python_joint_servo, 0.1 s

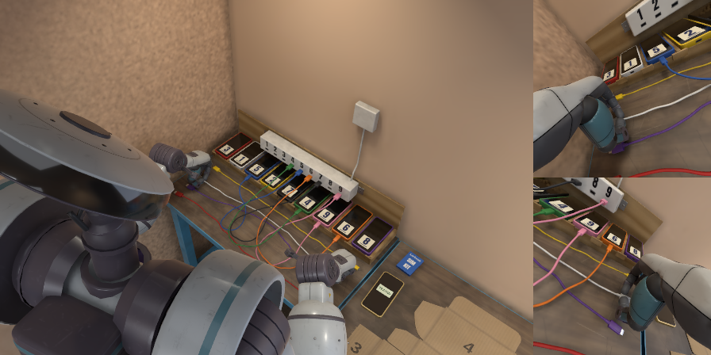R joints 1 19 -11 123 -10 -80 43, 509 -254 8, 5 -2 -100, 91 -42 5, 0, tips 24 44 132, 28 70 135, 8 54 89. L joints 21 17 0 97 18 -67 -1, 700 315 10, 6 0 -100, -100 6 -6, 0, tips 24 -47 133, 28 -66 135, 9 -54 89. Torso joints 554. Base. Camera -199 -361 1177, 62 29 -72, 41 -91 -1
right.servo_j([0.017, 0.336, -0.200, 2.151, -0.181, -1.391, 0.758])
right.gripper.move(0.000)
right.move_thumb(0.024, 0.044, 0.132)
right.move_index(0.028, 0.070, 0.135)
right.move_middle(0.008, 0.054, 0.089)
left.servo_j([0.374, 0.295, -0.003, 1.689, 0.319, -1.172, -0.020])
left.gripper.move(0.000)
left.move_thumb(0.024, -0.047, 0.133)
left.move_index(0.028, -0.066, 0.135)
left.move_middle(0.009, -0.054, 0.089)
torso.move(0.554)
base.move(0.000, 0.000, 0.000)

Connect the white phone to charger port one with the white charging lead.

right.servo_j([-0.058, 0.314, -0.218, 2.236, -0.273, -1.402, 0.799])
right.move_thumb(0.025, 0.048, 0.131)
right.move_index(0.028, 0.066, 0.133)
right.move_middle(0.008, 0.054, 0.088)
left.servo_j([0.289, 0.321, 0.036, 1.796, 0.364, -1.173, -0.023])
left.move_thumb(0.025, -0.049, 0.131)
left.move_index(0.029, -0.063, 0.133)
